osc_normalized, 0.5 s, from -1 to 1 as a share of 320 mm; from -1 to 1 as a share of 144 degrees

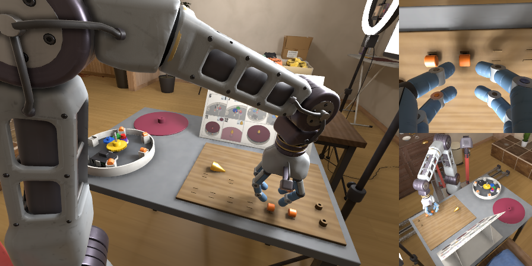R 660 -274 810, 15 4 -99, -28 96 0, 25, tips 19 -21 146, 18 21 146, -18 20 147, -18 -20 147. Base. Camera 246 -306 1168, 75 47 -48, 55 -83 5

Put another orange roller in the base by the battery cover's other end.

[0.003, -0.003, -0.066, 0.000, 0.000, 0.000, 0.60, 0.000, 0.000, 0.000, 0.000, 0.000, 0.000, 0.000, 0.000, 0.000, 0.000, 0.000, 0.000, 0.000, 0.000, 0.000]
